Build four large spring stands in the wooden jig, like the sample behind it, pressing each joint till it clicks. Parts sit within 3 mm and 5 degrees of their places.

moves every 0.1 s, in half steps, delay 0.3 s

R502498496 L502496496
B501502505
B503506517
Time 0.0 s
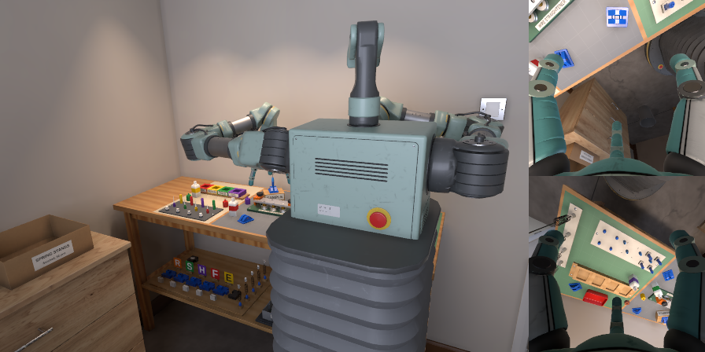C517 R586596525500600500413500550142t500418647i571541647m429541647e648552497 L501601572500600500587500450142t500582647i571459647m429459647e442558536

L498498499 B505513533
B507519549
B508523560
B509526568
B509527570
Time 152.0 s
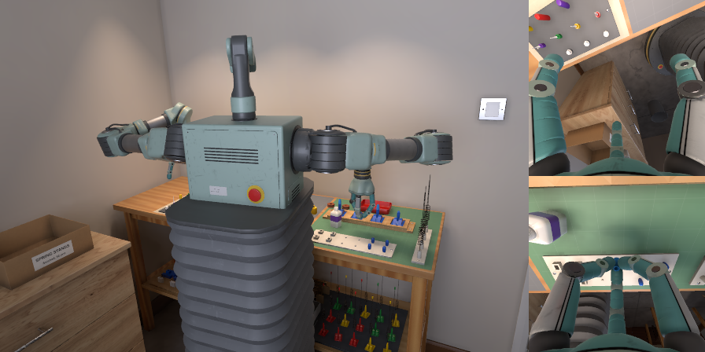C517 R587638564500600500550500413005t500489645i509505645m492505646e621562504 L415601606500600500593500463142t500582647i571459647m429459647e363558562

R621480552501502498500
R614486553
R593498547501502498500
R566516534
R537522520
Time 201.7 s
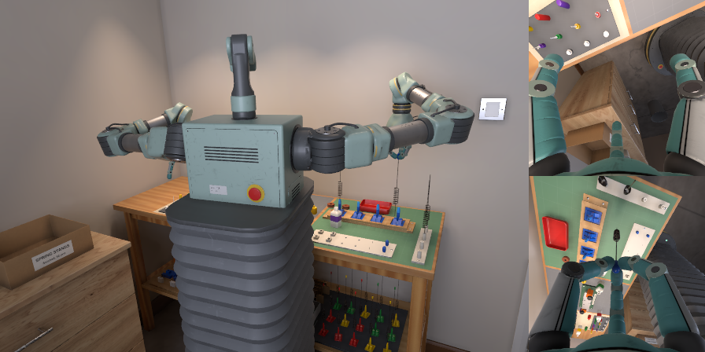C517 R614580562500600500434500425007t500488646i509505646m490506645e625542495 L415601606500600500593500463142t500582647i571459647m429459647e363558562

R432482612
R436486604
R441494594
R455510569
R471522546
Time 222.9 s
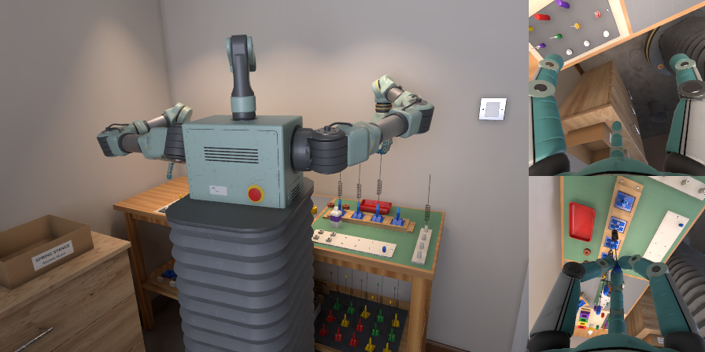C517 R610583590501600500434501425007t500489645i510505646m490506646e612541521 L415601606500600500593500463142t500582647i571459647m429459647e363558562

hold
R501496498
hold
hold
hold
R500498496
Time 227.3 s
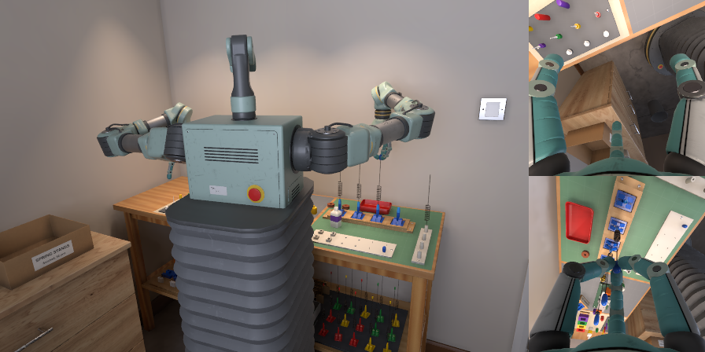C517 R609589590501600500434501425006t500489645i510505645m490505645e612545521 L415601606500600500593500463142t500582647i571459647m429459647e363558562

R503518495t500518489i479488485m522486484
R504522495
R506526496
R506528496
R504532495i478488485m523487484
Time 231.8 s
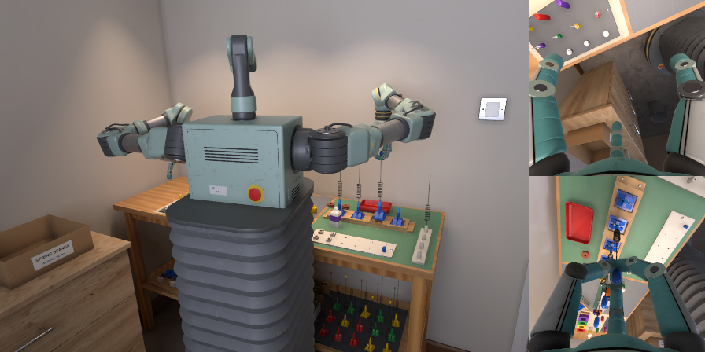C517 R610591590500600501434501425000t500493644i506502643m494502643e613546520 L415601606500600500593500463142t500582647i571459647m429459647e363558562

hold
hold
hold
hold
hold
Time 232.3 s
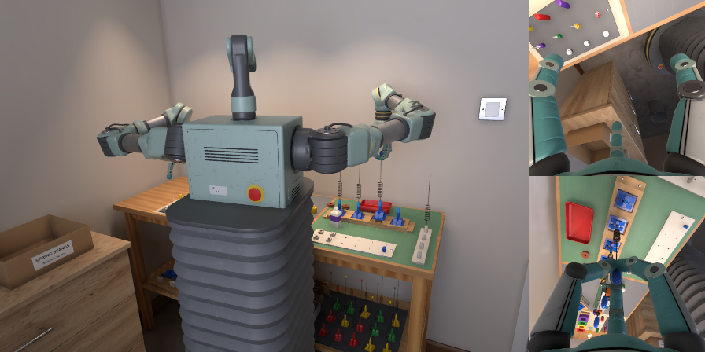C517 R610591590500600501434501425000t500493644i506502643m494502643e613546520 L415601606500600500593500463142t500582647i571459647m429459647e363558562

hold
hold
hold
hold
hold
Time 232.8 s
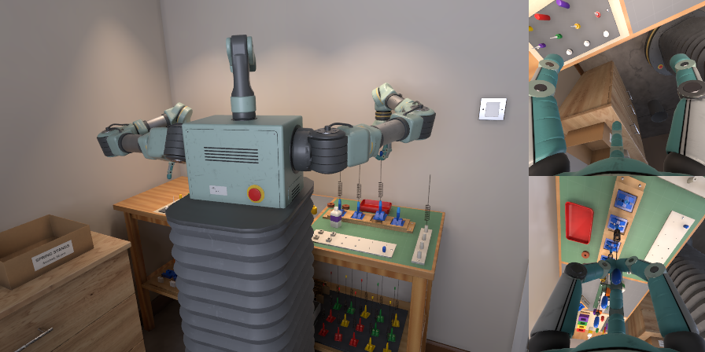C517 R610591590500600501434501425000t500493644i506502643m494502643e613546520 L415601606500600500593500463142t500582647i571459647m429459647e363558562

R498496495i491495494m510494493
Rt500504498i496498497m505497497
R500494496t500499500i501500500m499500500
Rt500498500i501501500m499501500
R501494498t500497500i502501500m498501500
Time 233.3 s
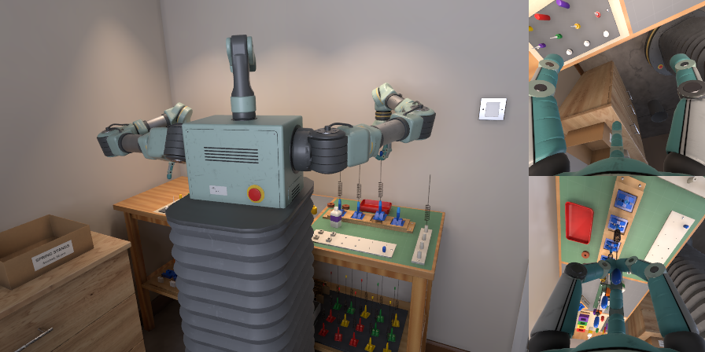C517 R610591590500600501434501425000t500493644i506502643m494502643e613546520 L415601606500600500593500463142t500582647i571459647m429459647e363558562

R499494497t500496500i503502500m497502500
R499492497t500490501i510506501m490506501
R500490496t500489502i510507502m490507502
R500480496t500491502i509506503
R500466496m495504502
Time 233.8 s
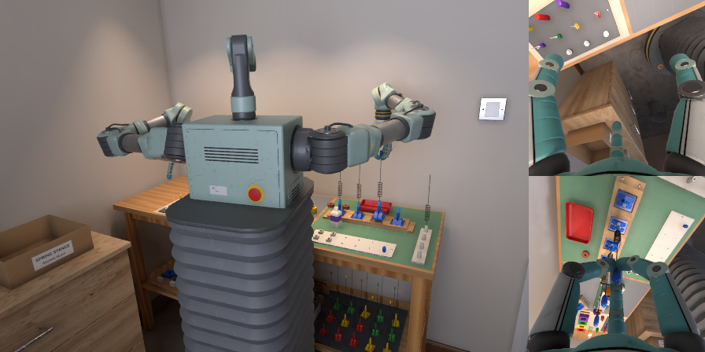C517 R610590590500600501434501425003t500490644i508503643m491504644e613545520 L415601606500600500593500463142t500582647i571459647m429459647e363558562

R501448494
R503442486i501501501
R507462463t500499500
R510496438
R511538414
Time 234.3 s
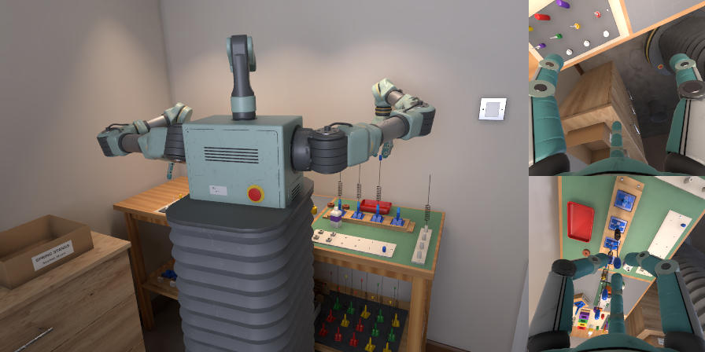C517 R609587590500600501434501425027t500478646i519510646m481511646e612542520 L415601606500600500593500463142t500582647i571459647m429459647e363558562

R509568400
R502586394
R496594394
R488596396497500501500
R485598399
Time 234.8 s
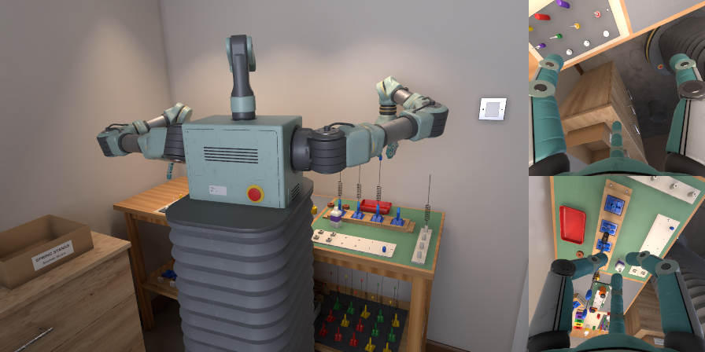C517 R611586579501600501434501425029t500477646i520511647m481511646e619544509 L415601606500600500593500463142t500582647i571459647m429459647e363558562

R479600401
R478600403
R474602403
R470600406
R465602407
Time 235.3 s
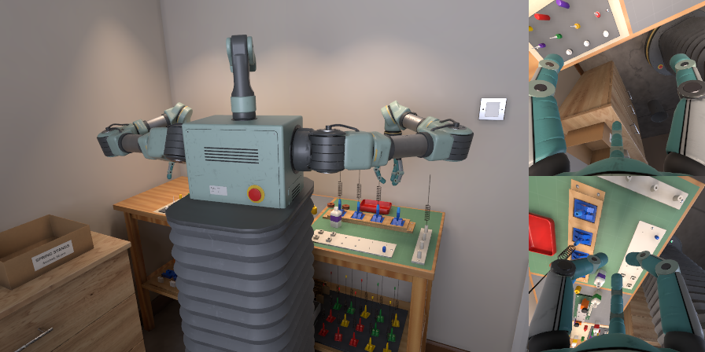C517 R609606558501600500434500425029t500477646i520511647m481511646e626557490 L415601606500600500593500463142t500582647i571459647m429459647e363558562

R461602410
R459606415
R458606422
R466600441
R475588461
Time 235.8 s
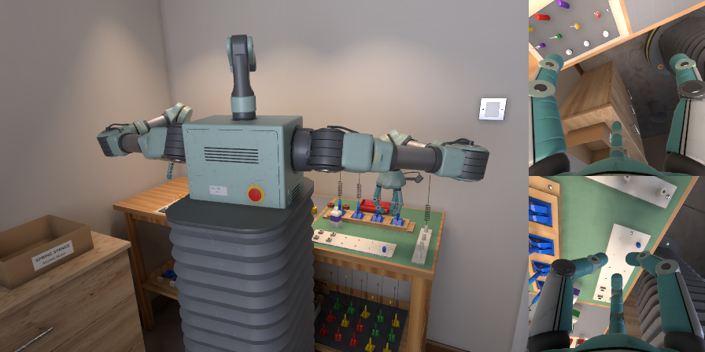C517 R603627539501600500434500425029t500477646i520511647m481511646e628566474 L415601606500600500593500463142t500582647i571459647m429459647e363558562

R485560480
hold
hold
hold
hold
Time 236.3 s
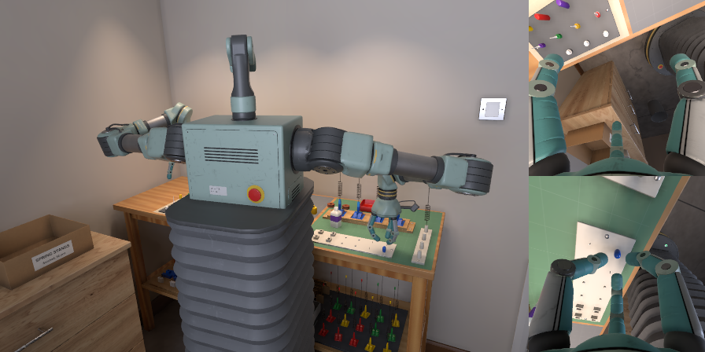C517 R596647528500600500434500425029t500477646i520511647m481511646e627573467 L415601606500600500593500463142t500582647i571459647m429459647e363558562

R501512498
R504528497502500501500
R504536497
R503534499
R501522498
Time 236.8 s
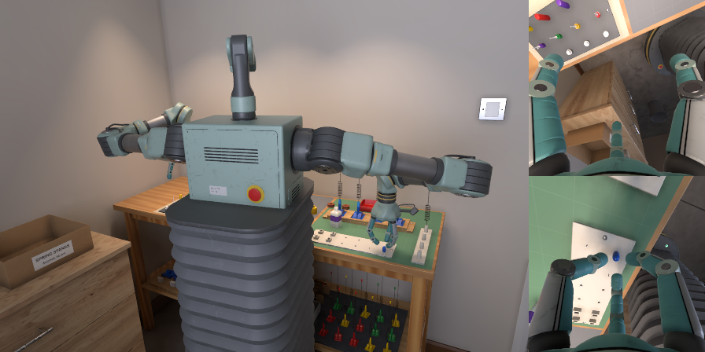C517 R596649528500600500434500425029t500477646i520511647m481511646e626574467 L415601606500600500593500463142t500582647i571459647m429459647e363558562

hold
hold
hold
hold
Rt500504500i495498500m504498500
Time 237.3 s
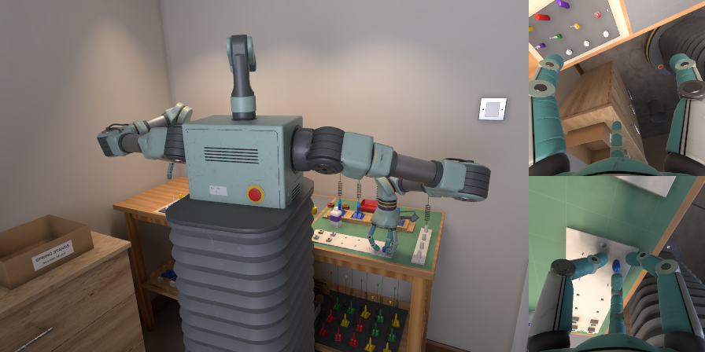C517 R597655528500600501434500425029t500477646i520511647m481511646e626576467 L415601606500600500593500463142t500582647i571459647m429459647e363558562

hold
Rt500504500i495497500m504498500
Rt500504500i495497500m504497500
Rt500504500i495497500m504497500
Rt500504500i495497500m504497500
Rt500504500i496497499m504498500
Rt500504500m504498500
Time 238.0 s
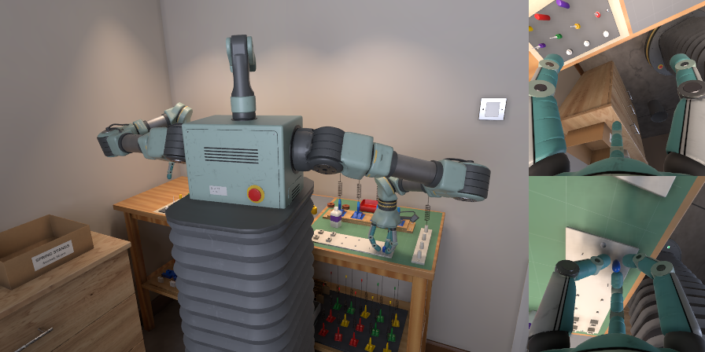C517 R597655528500600501434500425019t500482646i514508647m485509647e626576467 L415601606500600500593500463142t500582647i571459647m429459647e363558562

Rt500504500
Rt500504498i493496496m506496496
Rt500509495i486492492m513492492
Rt500512492i481490488m517490488
Ri483490489
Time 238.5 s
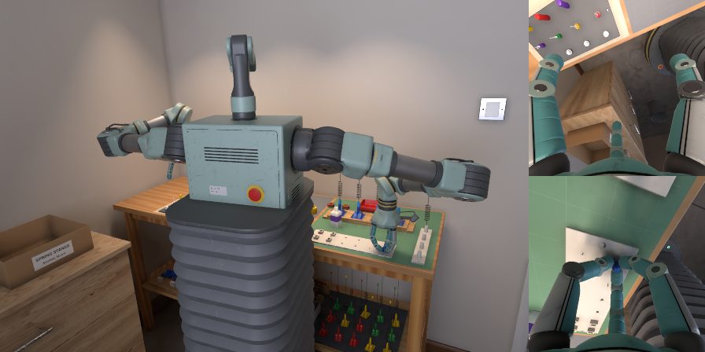C517 R597655528500600501434500425009t500487647i510506647m489507647e626576467 L415601606500600500593500463142t500582647i571459647m429459647e363558562

hold
Ri484491489m516491490
hold
R498488499
R498472499
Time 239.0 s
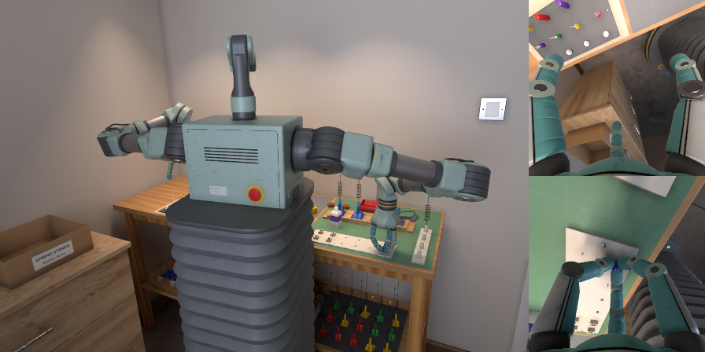C517 R597655528500600501434500425006t500488645i509504646m490505646e626576467 L415601606500600500593500463142t500582647i571459647m429459647e363558562

R505450504
R512428517
R525412535
R539402552
R553400564
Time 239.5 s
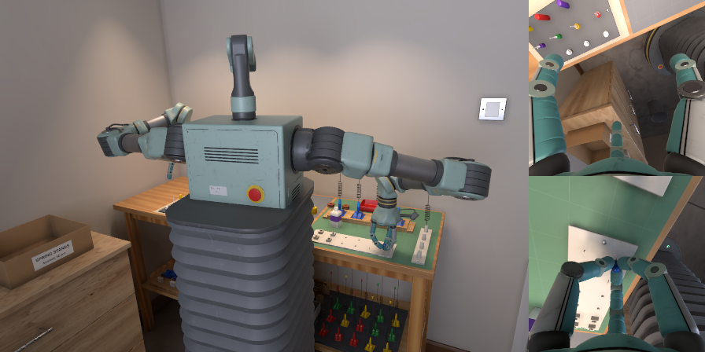C517 R597652528500600500434500425006t500488645i508504646m490505646e626575466 L415601606500600500593500463142t500582647i571459647m429459647e363558562

R561400567
R568400566
R571402564
R575402561
R578402558
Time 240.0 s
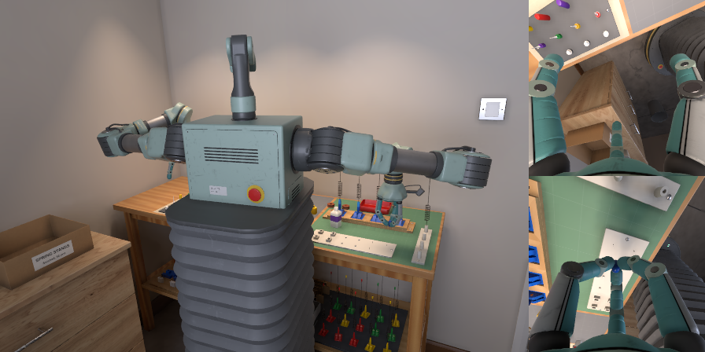C517 R605633539500600501434500425006t500488645i508504646m490505646e627568472 L415601606500600500593500463142t500582647i571459647m429459647e363558562

R583402554500500500500
R585402550
R589402546
R591404542
R593408537
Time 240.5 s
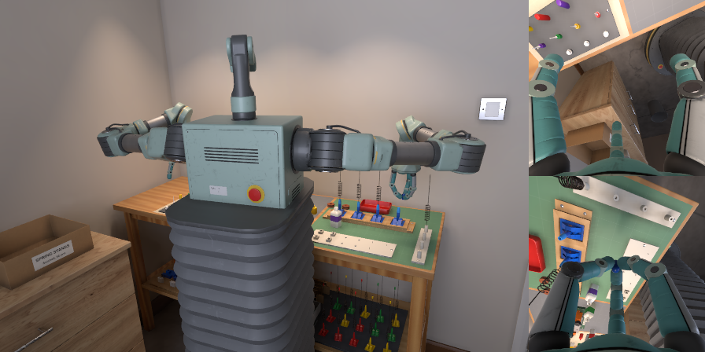C517 R619616550499600501434500425006t500488645i508504646m490505646e628560481 L415601606500600500593500463142t500582647i571459647m429459647e363558562

R594414530
R583436522
R565468514
R539494506
R521504499
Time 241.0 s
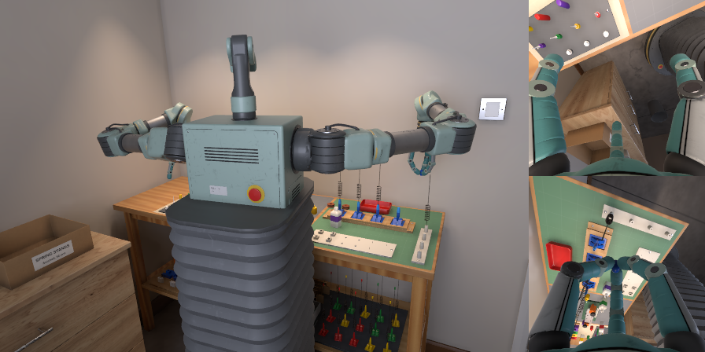C517 R637597560499600500434500425006t500488645i508504646m490505646e626549492 L415601606500600500593500463142t500582647i571459647m429459647e363558562

hold
R502500496
hold
hold
R498500499t500514492i481490487m519490487
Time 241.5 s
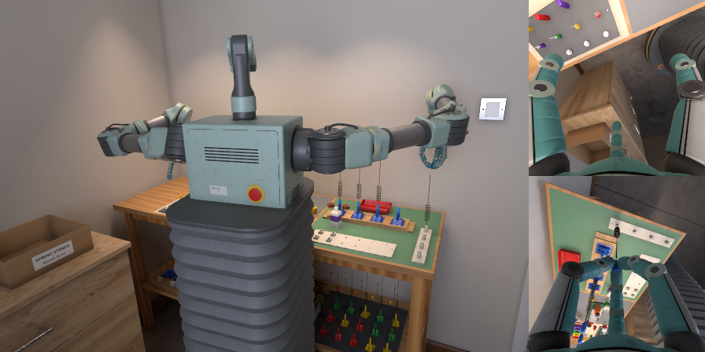C517 R648592562499600500434500425006t500488645i508504646m490505646e624546496 L415601606500600500593500463142t500582647i571459647m429459647e363558562

R496504498t500515492i480489487m519489487
R494508499
R494510499
R495512497i480489486
R495512497
R495512497498500499500
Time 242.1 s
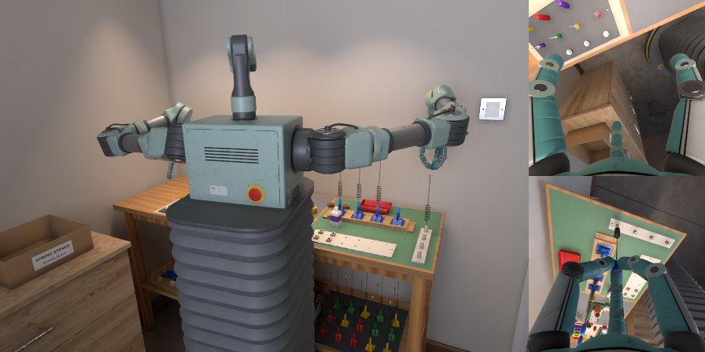C517 R648593562500600500434500425006t500488645i508504646m490505646e625546496 L415601606500600500593500463142t500582647i571459647m429459647e363558562

R494512499
R494512499
R496512498
R497512496
R502512496
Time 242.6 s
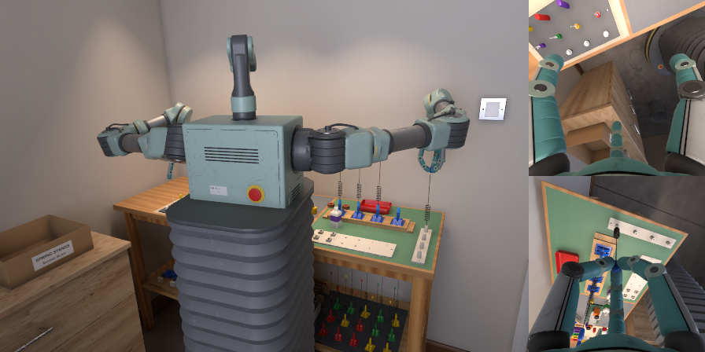C517 R647595562500600500434500425006t500488645i508504646m490505646e625548496 L415601606500600500593500463142t500582647i571459647m429459647e363558562

R504512497
R508510497
R510508498
R510508498
R506508496
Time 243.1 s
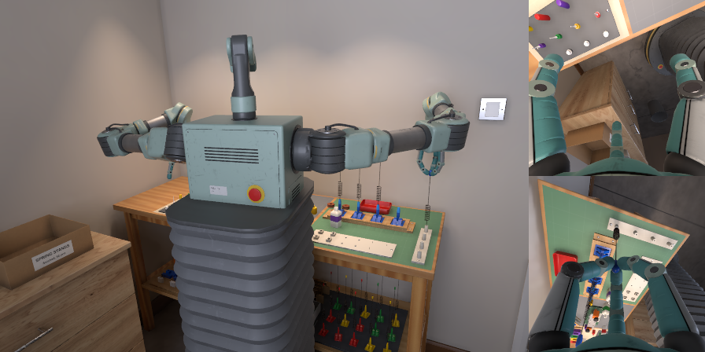C517 R647599562500600499434500425006t500488645i508504646m490505646e625550496 L415601606500600500593500463142t500582647i571459647m429459647e363558562

R504512497
R502516496
R504520497
R504522495
R501500498500500500500
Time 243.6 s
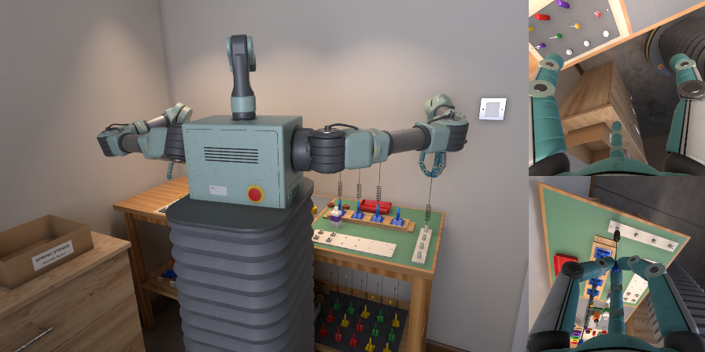C517 R648600562500600500434500425005t500488645i508504646m490505646e625550496 L415601606500600500593500463142t500582647i571459647m429459647e363558562

hold
hold
hold
hold
Ri481489487m520490487
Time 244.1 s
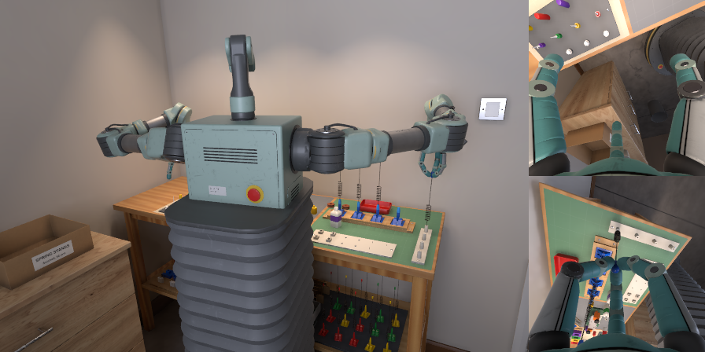C517 R648600563500600500434500425005t500488645i508504645m490505645e625550496 L415601606500600500593500463142t500582647i571459647m429459647e363558562

R498498495i482490488m519491488
R498486495
R500472496t500514493i483491489m517492489
R499454497t500513493i484491489
R496440498m516492490
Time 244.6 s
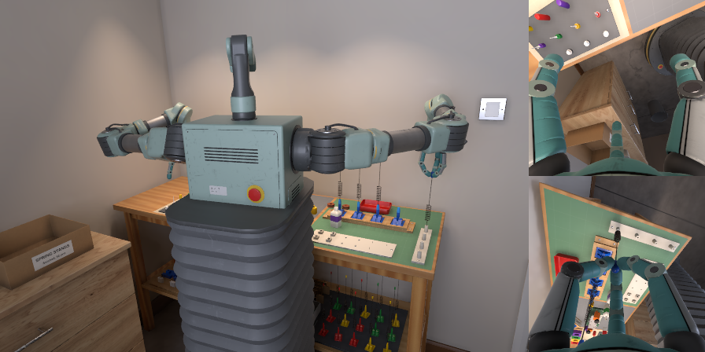C517 R648600563500600500434500425005t500488645i508504646m490505645e625550496 L415601606500600500593500463142t500582647i571459647m429459647e363558562

R484436510
R467436522
R444438542
R426440560
R412442571
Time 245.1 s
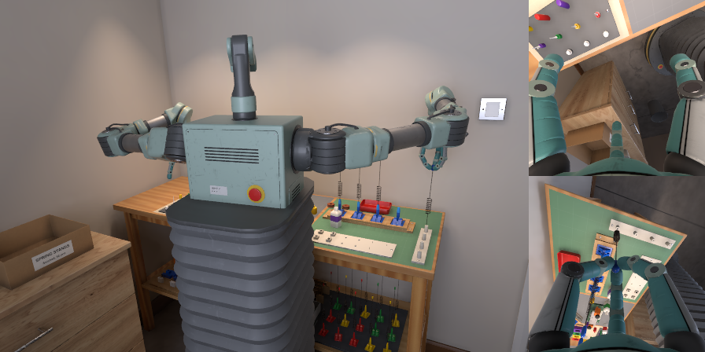C517 R648592563500600500434500425006t500488646i508504646m490505645e624546497 L415601606500600500593500463142t500582647i571459647m429459647e363558562

R410448572
R422464560
R441482543
R466494524i484491490m515492490
hold
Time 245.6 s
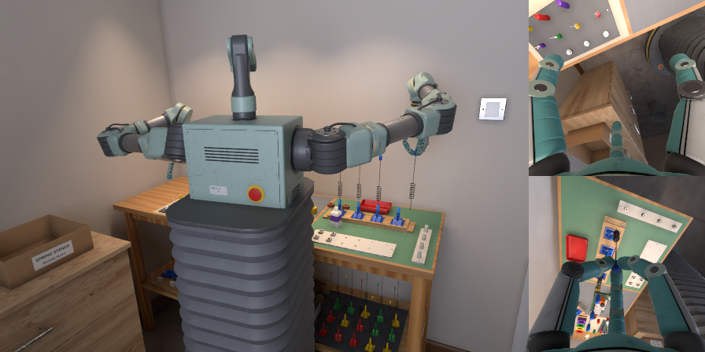C517 R636582573500600500434500425006t500488646i508504646m490505645e619539507 L415601606500600500593500463142t500582647i571459647m429459647e363558562

hold
hold
hold
R499498497
hold
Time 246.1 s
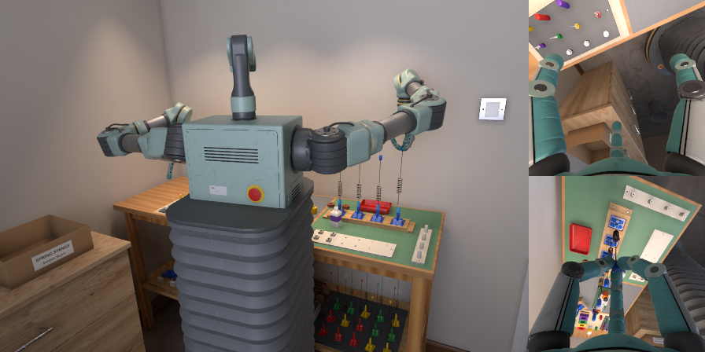C517 R627579581500600500434500425006t500488646i508504646m490505645e616537512 L415601606500600500593500463142t500582647i571459647m429459647e363558562

hold
R500498496
R503498493
R504498491
R504498491
R503498493
